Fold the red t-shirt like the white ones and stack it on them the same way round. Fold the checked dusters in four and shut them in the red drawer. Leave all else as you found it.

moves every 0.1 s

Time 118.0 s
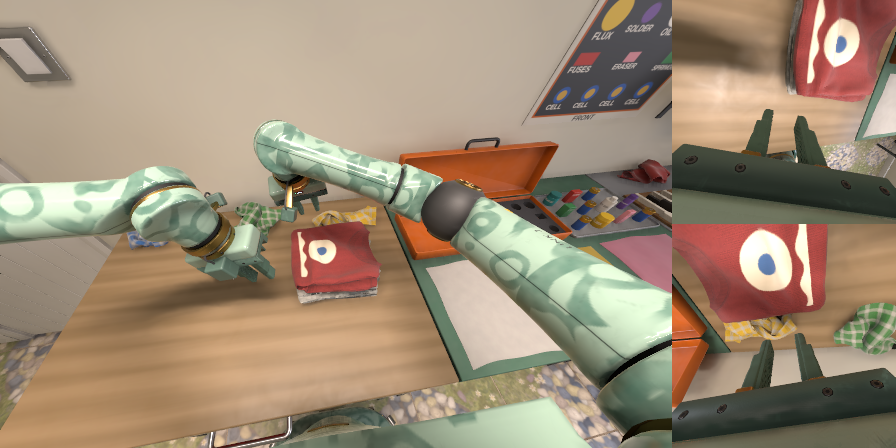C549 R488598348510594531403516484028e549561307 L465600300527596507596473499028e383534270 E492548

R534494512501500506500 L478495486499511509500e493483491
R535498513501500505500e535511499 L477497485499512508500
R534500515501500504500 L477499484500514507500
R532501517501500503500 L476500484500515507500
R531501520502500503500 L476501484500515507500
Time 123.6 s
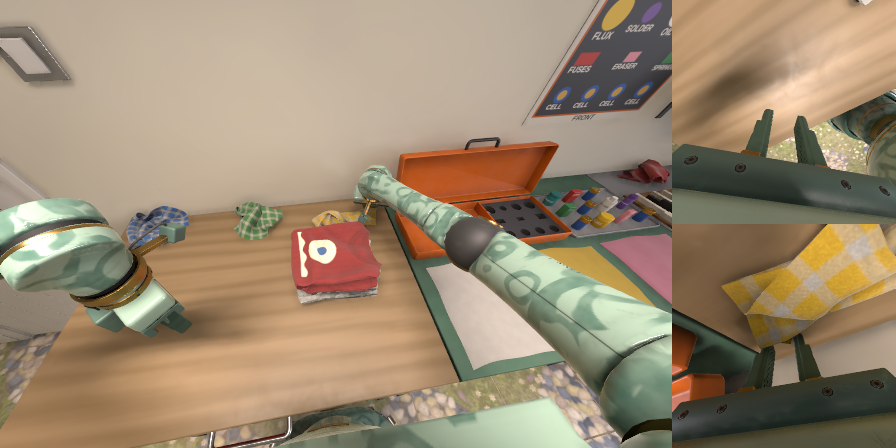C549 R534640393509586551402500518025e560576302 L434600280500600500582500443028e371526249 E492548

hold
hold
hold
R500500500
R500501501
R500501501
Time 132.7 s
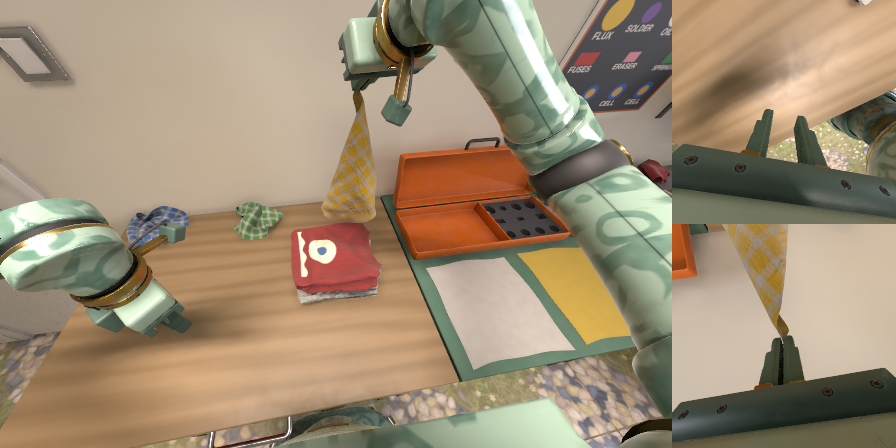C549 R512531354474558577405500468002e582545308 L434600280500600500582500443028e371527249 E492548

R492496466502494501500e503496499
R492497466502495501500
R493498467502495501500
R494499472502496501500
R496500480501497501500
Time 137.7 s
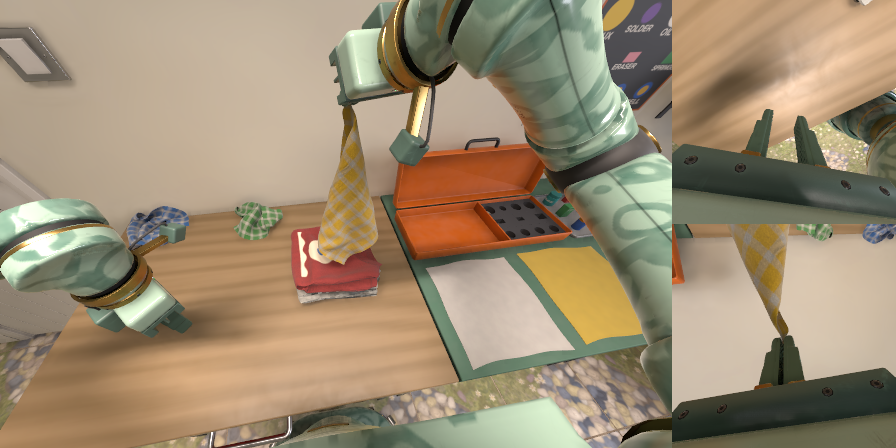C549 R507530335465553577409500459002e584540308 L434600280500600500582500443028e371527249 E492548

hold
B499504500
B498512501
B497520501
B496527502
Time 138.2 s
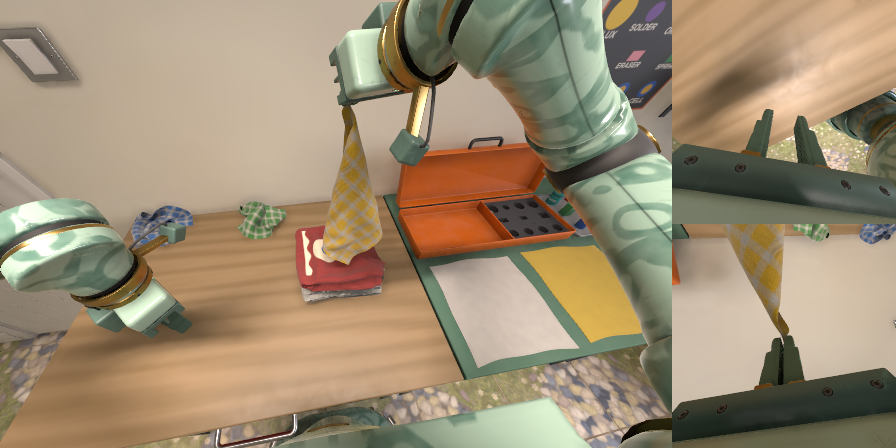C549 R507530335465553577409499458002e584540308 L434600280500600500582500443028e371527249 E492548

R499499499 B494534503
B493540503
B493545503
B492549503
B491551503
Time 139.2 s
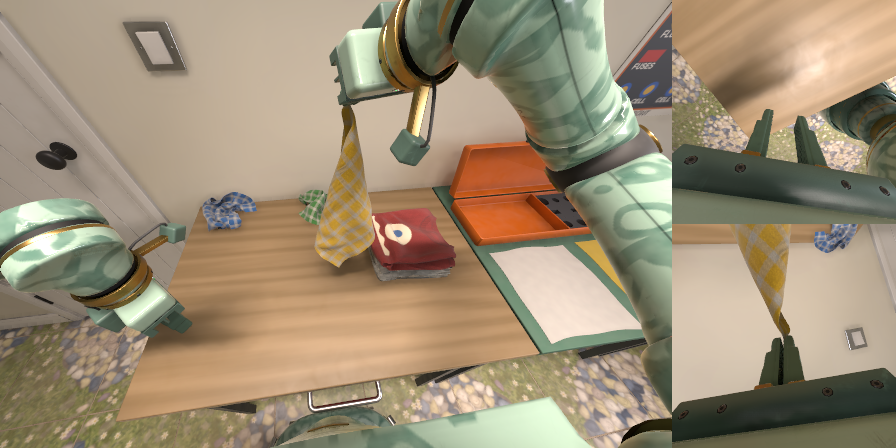C549 R507530335465553577409500459002e584540308 L434600280500600500582500443028e371527249 E492548

B493541503
B494535503
B495528502
B497521501
B498513501
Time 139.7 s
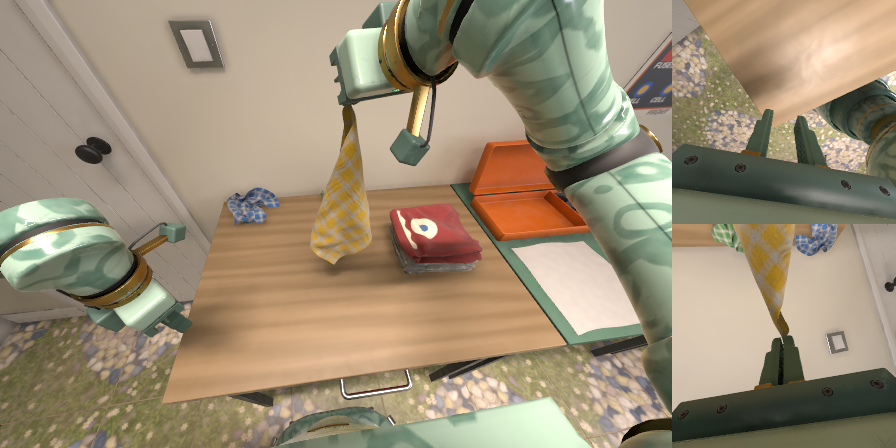C549 R507530335465553577409500459002e585540308 L434600280500600500582500443028e371527250 E492548

hold
hold
hold
hold
hold
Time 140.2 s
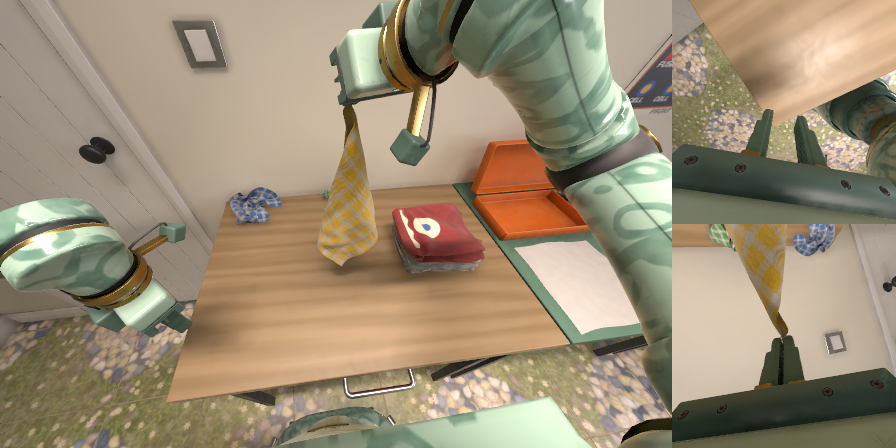C549 R507530335465553577409500459002e584540308 L434600280500600500582500443028e371527249 E492548

hold
hold
hold
hold
hold
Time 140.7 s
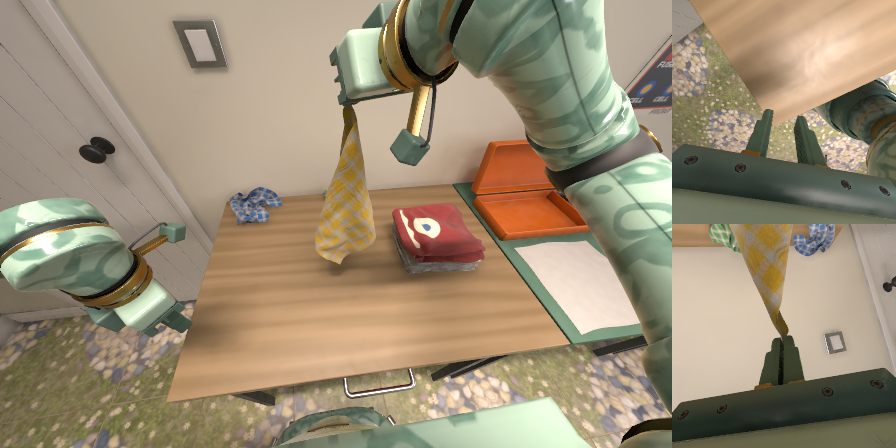C549 R507530335465553577409500459002e584540308 L434600280500600500582500443028e371527249 E492548

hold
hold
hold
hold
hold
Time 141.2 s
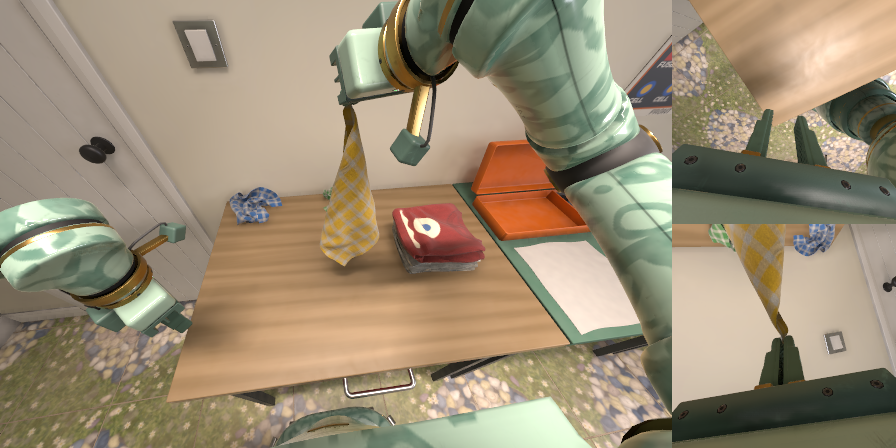C549 R507530335465553577409500459002e584540308 L434600280500600500582500443028e371527249 E492548

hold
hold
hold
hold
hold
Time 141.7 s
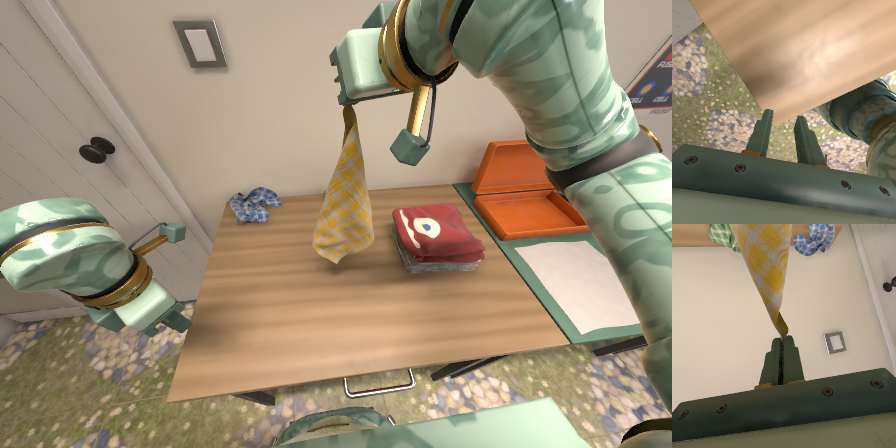C549 R507530335465553577409500459002e584540308 L434600280500600500582500443028e371527249 E492548

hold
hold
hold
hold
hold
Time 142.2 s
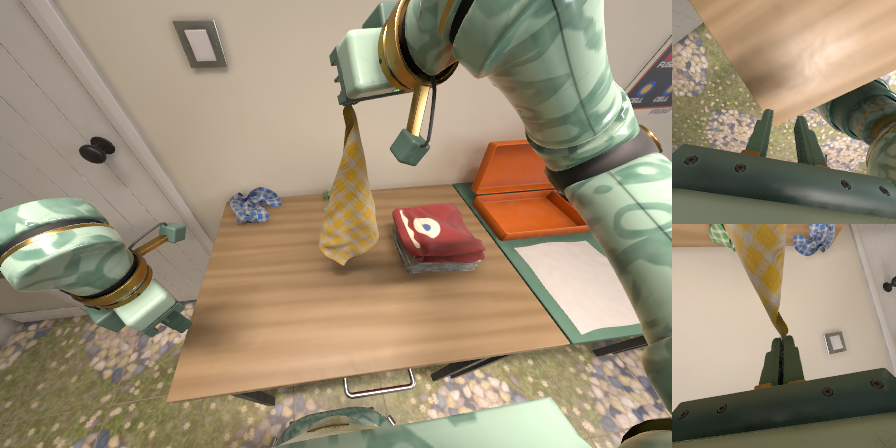C549 R507530335465553577409500459002e584540308 L434600280500600500582500443028e371527249 E492548

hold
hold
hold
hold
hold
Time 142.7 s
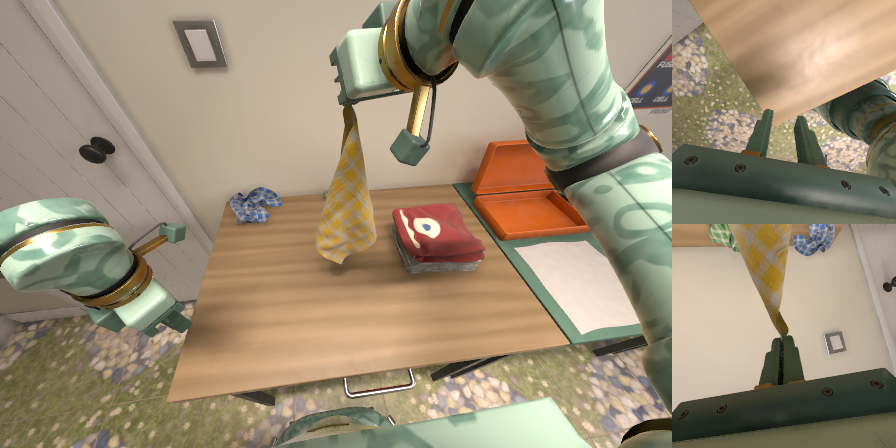C549 R507530335465553577409500459002e584540308 L434600280500600500582500443028e371527249 E492548

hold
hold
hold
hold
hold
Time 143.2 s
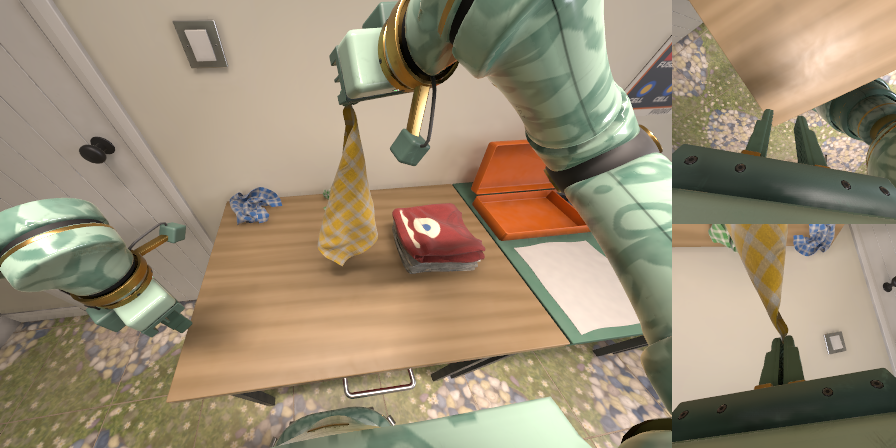C549 R507530335465553577409500459002e584540308 L434600280500600500582500443028e371527249 E492548

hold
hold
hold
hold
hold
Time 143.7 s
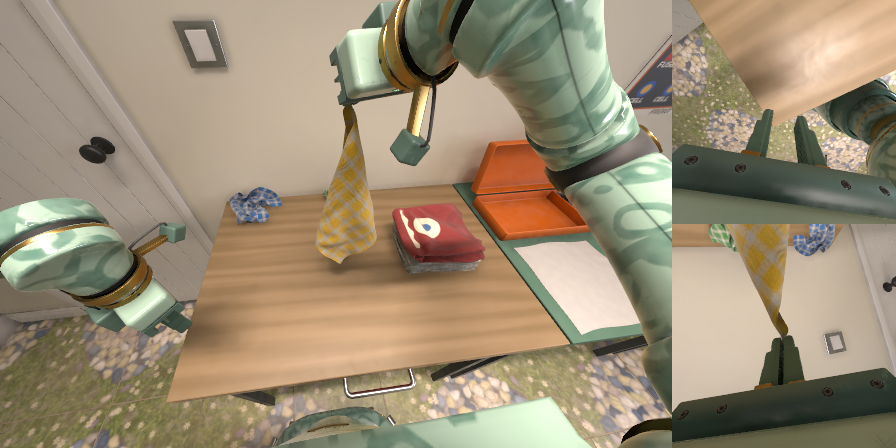C549 R507530335465553577409500459002e584540308 L434600280500600500582500443028e371527249 E492548

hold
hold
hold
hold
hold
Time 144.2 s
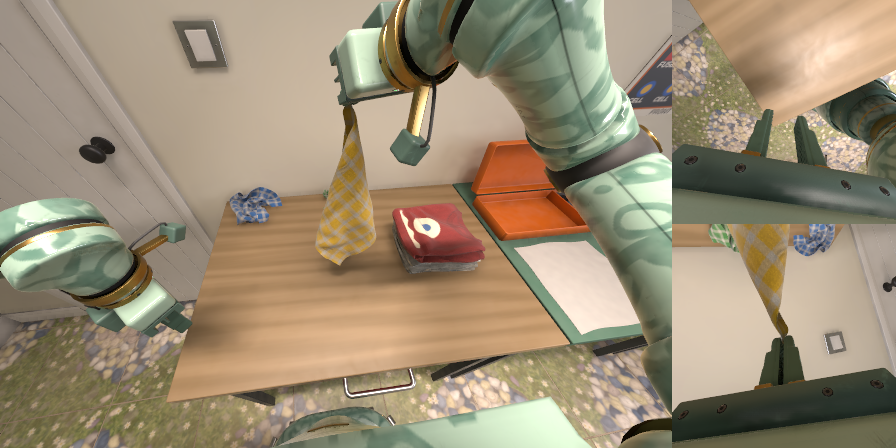C549 R507530335465553577409500459002e584540308 L434600280500600500582500443028e371527249 E492548

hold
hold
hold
R500499499500497500500 L500500505502501498500
R500499498500494500500 L501500512505502497503
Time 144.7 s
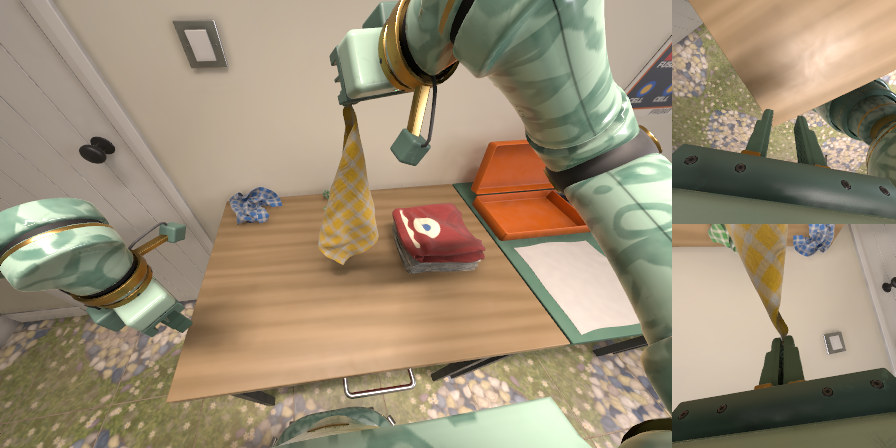C549 R507530335464553576410500457002e584541308 L434600280501600501582500442028e371527249 E492548

R500499497500490500500 L501500520507503495500
R499499497500487500500 L502500525509503493504
R499498498500486500500 L502500527510503492500
R499498497500486500500 L503500526511504492500
R499498497501486501500 L503500524511504491500
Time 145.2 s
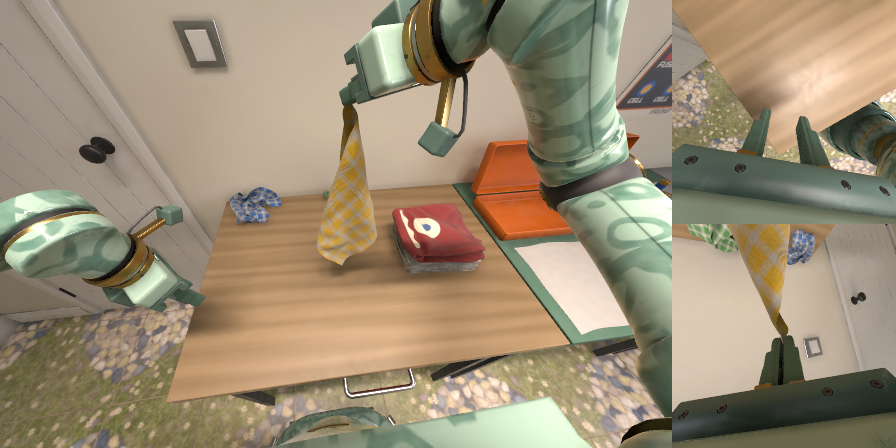C549 R506529334448554567421500439002e587549306 L436601293513598515578499438033e369530246 E492548

R499499497500486501500 L504499522510504491505
R498499497500485500500 L504499521510504492500
R499499497500485500500e499515497 L505499519511504492500
R499500497500486500500 L506498516511504492500
R499500497500486500500 L508497513511504491503
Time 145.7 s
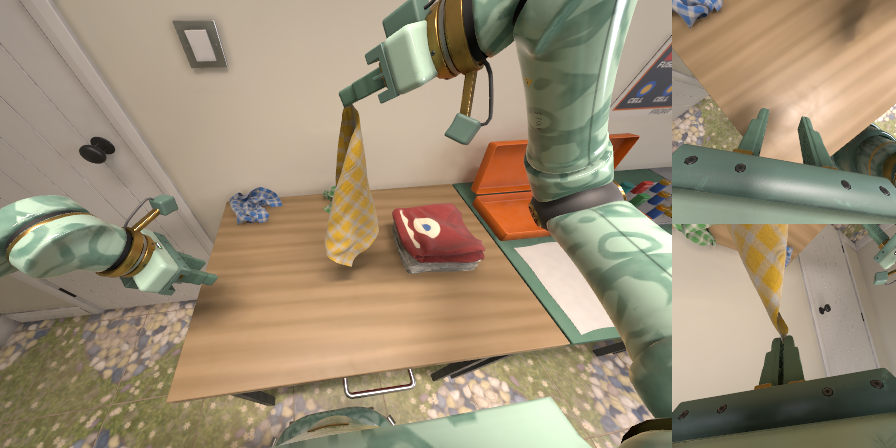C549 R506529333432553551440500420002e587557305 L438601304530590531573499432038e367535242 E492548

R498499497500486500500 L509497510510504491500
R499500497500486500500 L509498508509503490500
R499499497500486500500 L509498507509503490500
R499499497500486500500 L509497507509503490500
R499500498500485500500e493507501 L510496507510504490500
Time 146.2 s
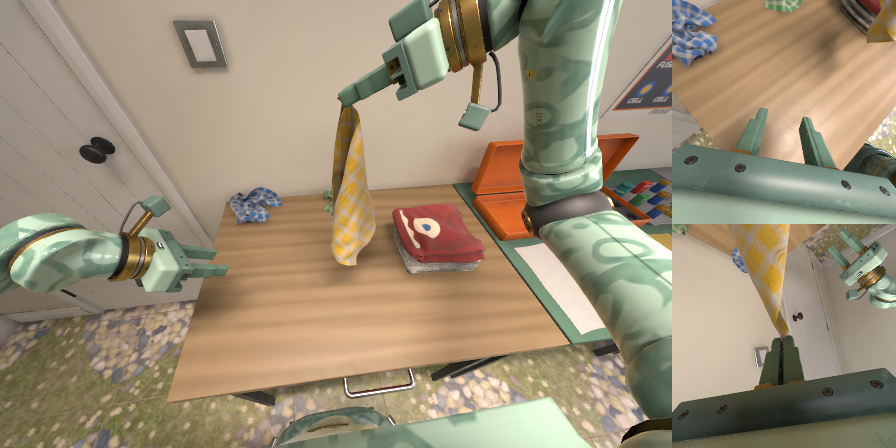C549 R505529331422553533462500408002e586560304 L443600309547578543569499427041e366539237 E492548

R499500498500485500500 L510496507509504489503
R499500499500486500500 L510496506509504489500
R499499498500486500500 L510495506509503490500
R500499498500486500500 L510495505509503490500e500503499
R500499499500486500500 L511495504509504490500e500501501
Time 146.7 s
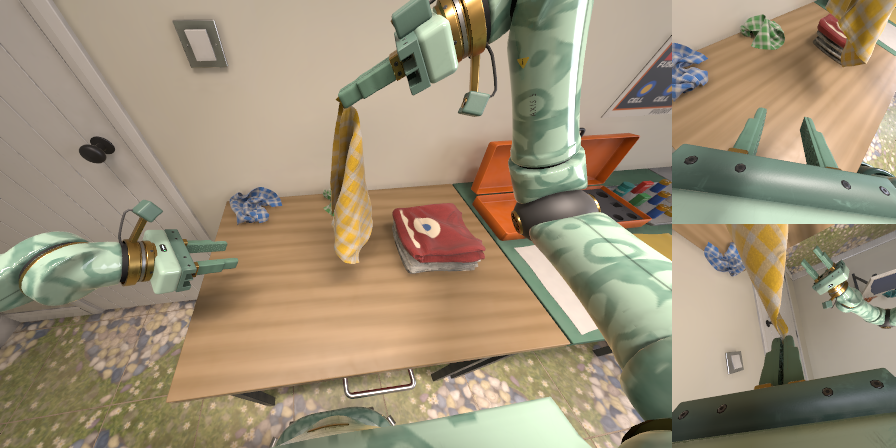C549 R505529331416553511487500401002e583561305 L448597312562560550564499423044e365542236 E492548

R499500500500486500500 L512495503509505489500
R499500499500486500500 L511495504509504490500
R500499499500489500500 L508496504508502492500
R500500499500492500500 L506497501506502494500
L503498500
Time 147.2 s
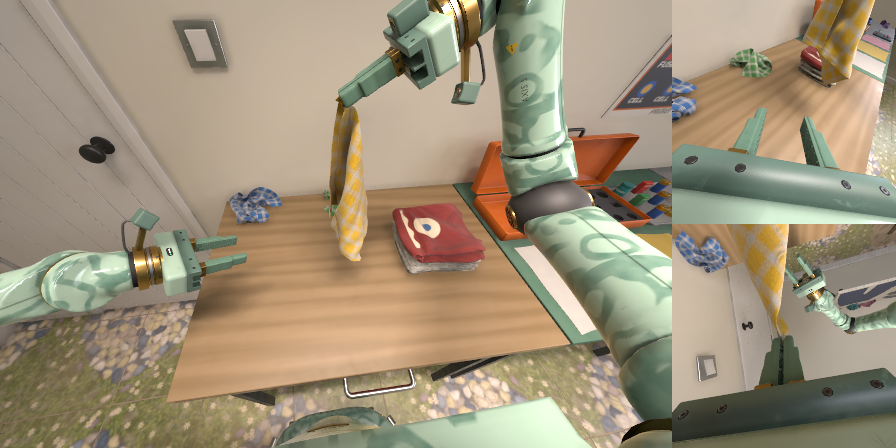C549 R504529331415553493508500400002e580559306 L453595314574542553559500419044e366545236 E492548

hold
R500499500
R501499500500499500500
hold
hold
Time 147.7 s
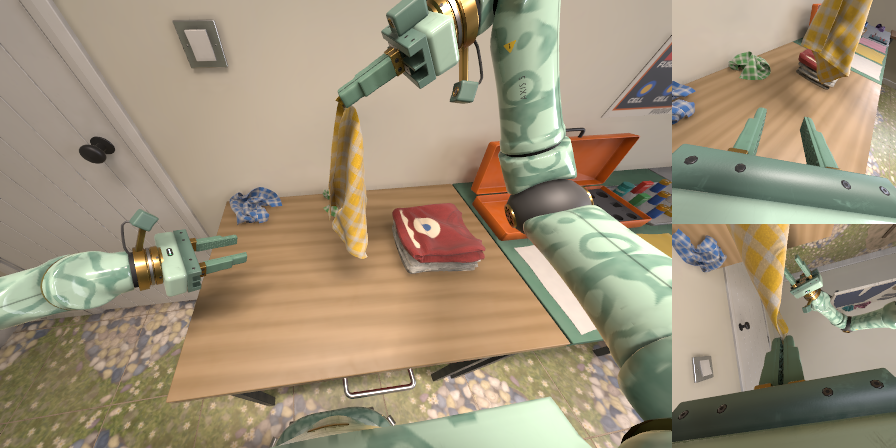C549 R504529331416553491510500401002e580559306 L454595314574541553558500419044e366547235 E492548

hold
hold
hold
hold
hold
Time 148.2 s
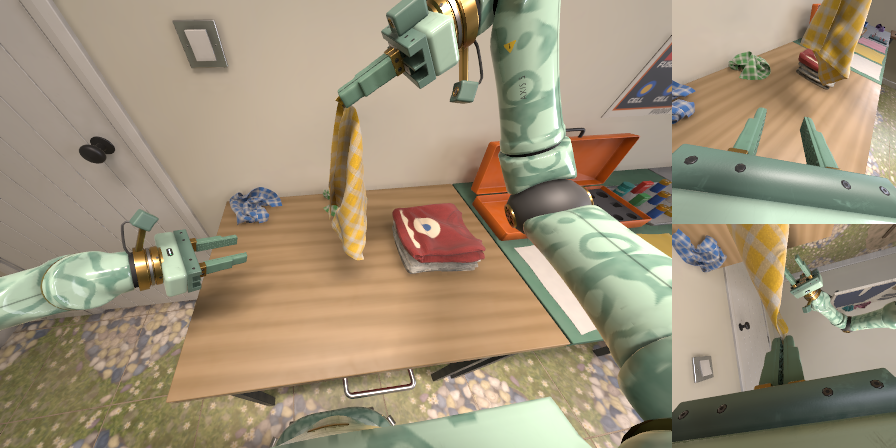C549 R504529331416553491510500401002e580559306 L454595314574541553558500419044e366547235 E492548

hold
hold
hold
hold
hold
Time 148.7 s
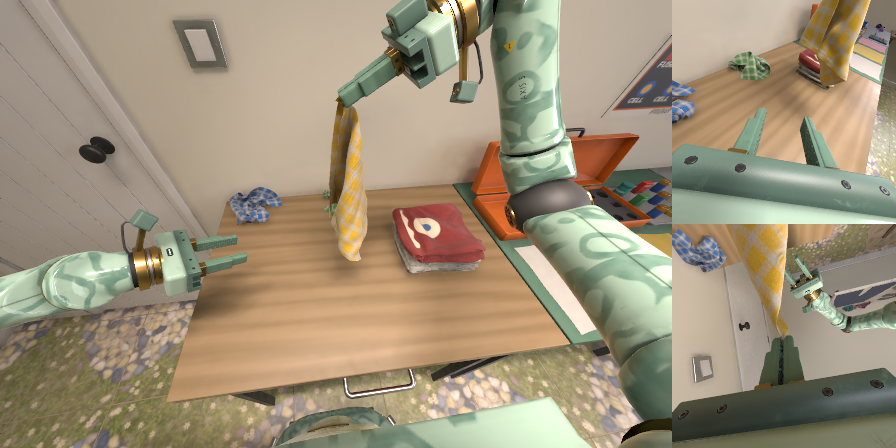C549 R504529331416553491510500401002e580559306 L454595314574541553558500419044e366547235 E492548

hold
hold
hold
L504500500502500498500
L509500501503501495500
L513500502505503493500
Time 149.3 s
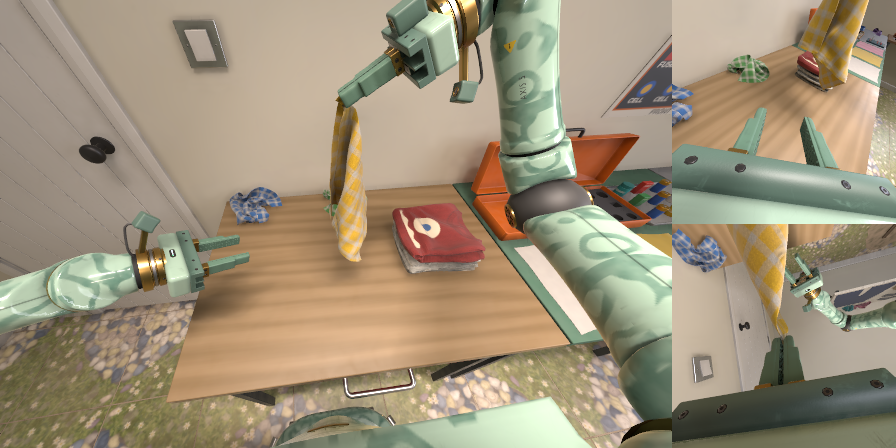C549 R504529331416553491510500401002e580559306 L455595314576537553558500418044e366550235 E492548

L515500502506503491500
L517500502507503489500
L518500502508503489500
L518500502508503489500
L517499502507503489500e519540495
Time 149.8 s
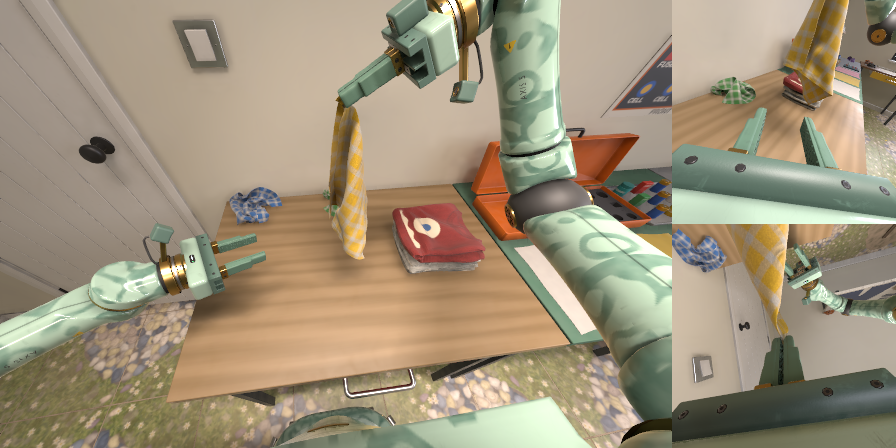C549 R504529331416553491510500401002e580559306 L464595315584516552552499415044e372573232 E492548

L514499502506503491500
L510499501505502493500
L506500500503501496500
hold
hold
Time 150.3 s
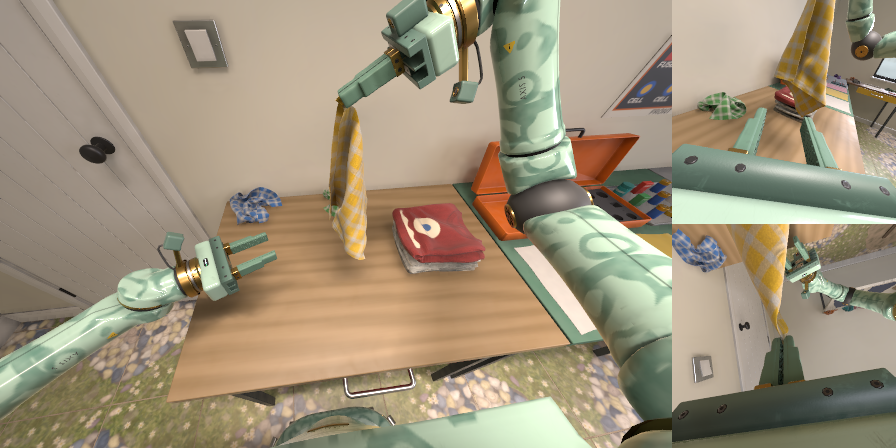C549 R504529331416553491510500401002e580559306 L469595316587503550550500413044e378584231 E492548

hold
hold
hold
hold
hold
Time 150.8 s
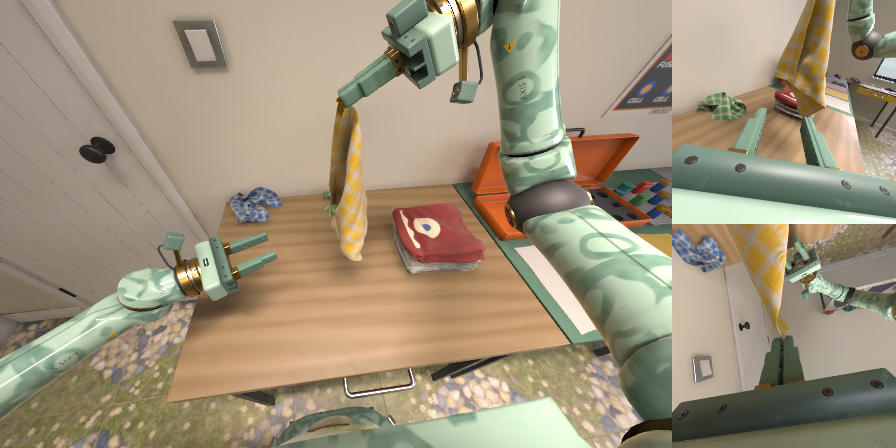C549 R504529331416553491510500401002e580559306 L469595316587503550550500413044e378584231 E492548

hold
hold
hold
hold
L503495499500498500500
L506490498500495500500
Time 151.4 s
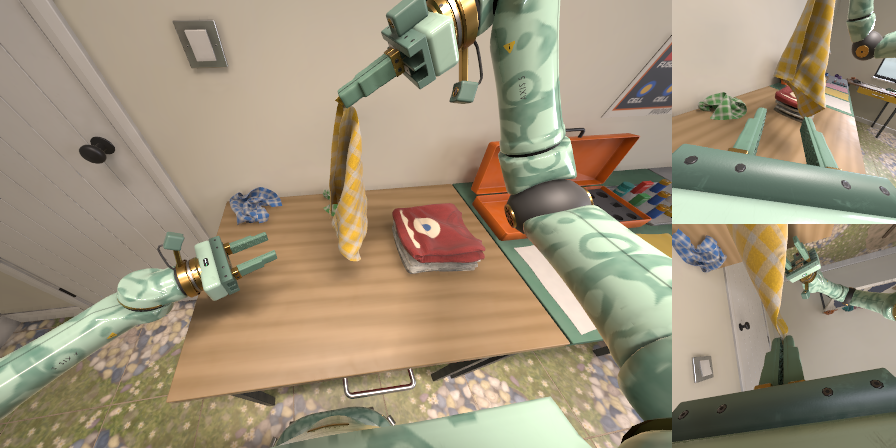C549 R504529331416553491510500401002e580559306 L469595316586503551551500414044e378583231 E492548

L509484497500492500500
L512481497500490500496
L515479498500489500500
L515479498501488500500
L516480499501487500500
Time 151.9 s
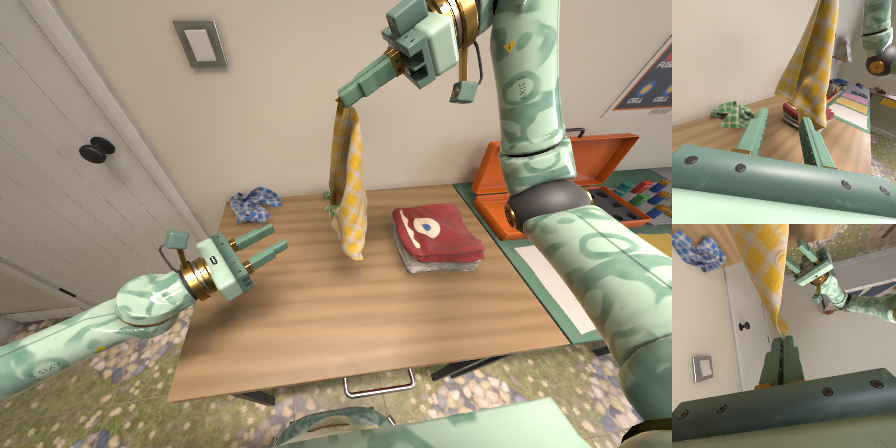C549 R504529331416553491510500401002e580559306 L475585315576503565565500424040e375576237 E492548

L516481500500487500496
L518483501500487500500
L518485502500488500500
L519485503500488500500
L520486504500487500495
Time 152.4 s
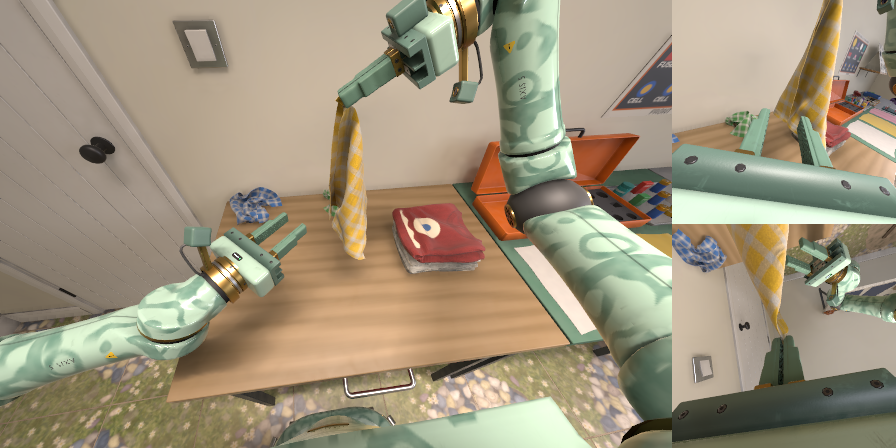C549 R504529331416553491510500401002e580559306 L485577316559503580580500440036e383580250 E492548

L520488505500487500500
L520489505500488500500
L516492504500490500500
L512494503500493500500
L506496501500496500500
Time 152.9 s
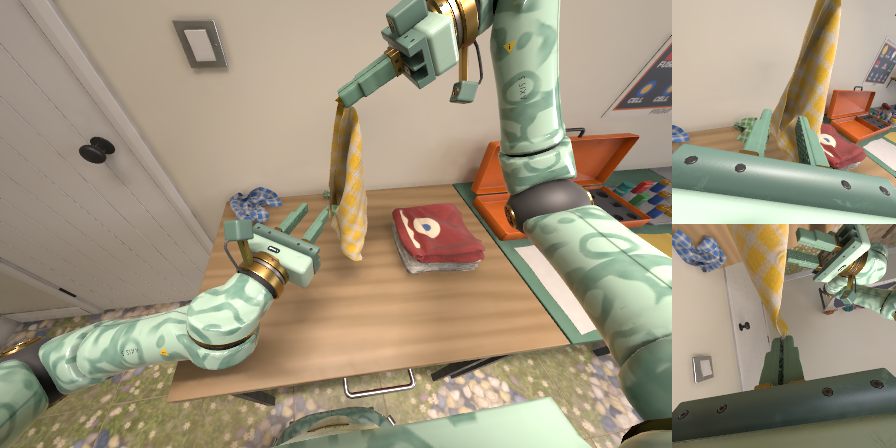C549 R504529331416553491510500401002e580559306 L494572318544504590590500456031e401591260 E492548

L502498500
hold
hold
L501500502
L502500505
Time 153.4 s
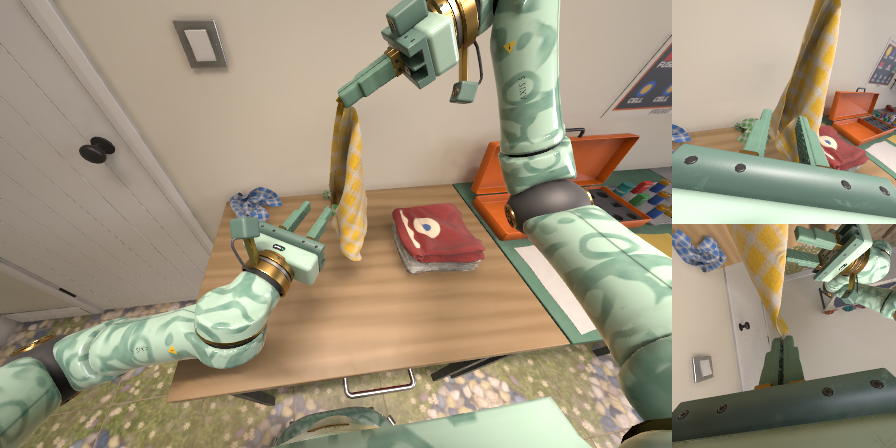C549 R504529331416553491510500401002e580559306 L495572319542504591591500458031e403592261 E492548

L504500509
L505500511
L506499512
L506499512500500500497
L506500512
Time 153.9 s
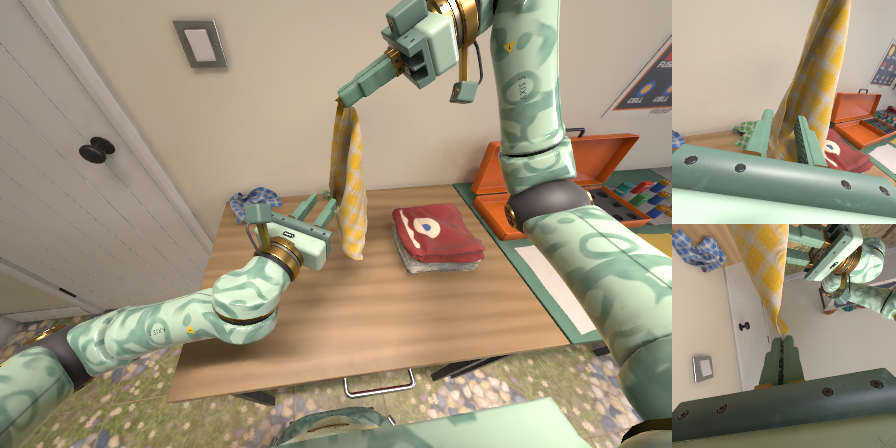C549 R504529331416553491510500401002e580559306 L498572325542504591591500458028e405591264 E492548

L505500512
L505500513
L505500512
L505500509
L503499506
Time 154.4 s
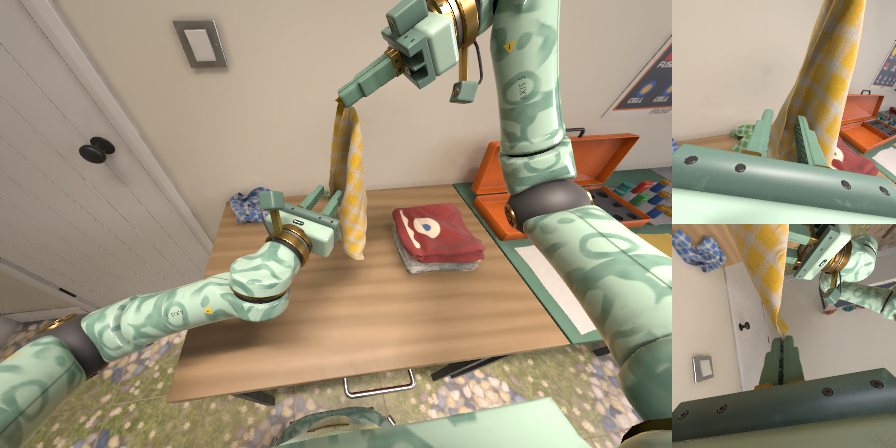C549 R504529331416553491510500401002e580559306 L500572331542504591591500458028e408590267 E492548

L502499503
hold
hold
hold
L499503499500501500497
L499506500500501500492
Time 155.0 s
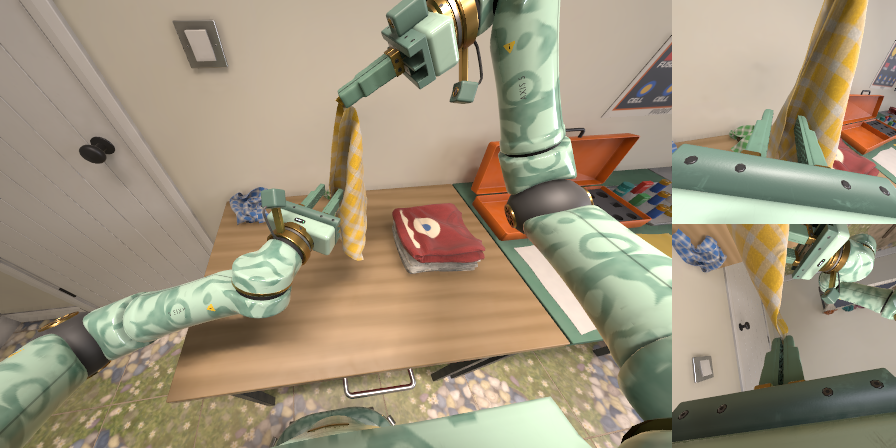C549 R504529331416553491510500401002e580559306 L501572332543504590590500457026e408589268 E492548

L499510500
L500513500500500500496
L500515500
L500515500
L500515500
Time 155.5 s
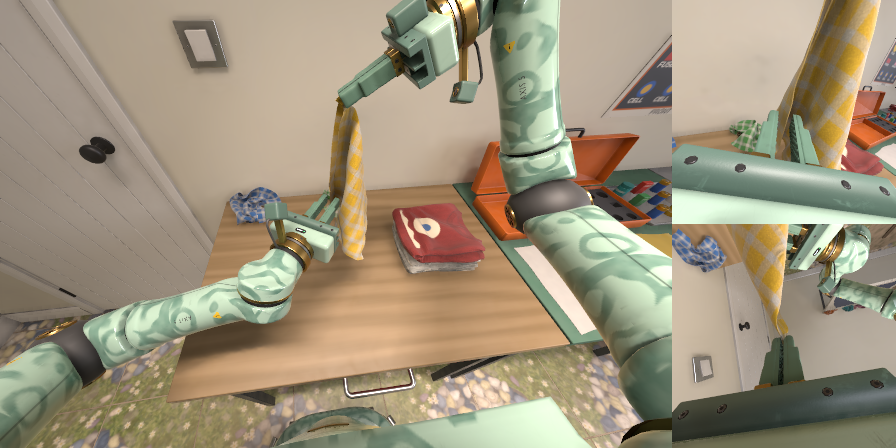C549 R504529331416553491510500401002e580559306 L500579332543504590590500457016e408591265 E492548

L500514500
L500515500
L500514500
L500511500
L500508500
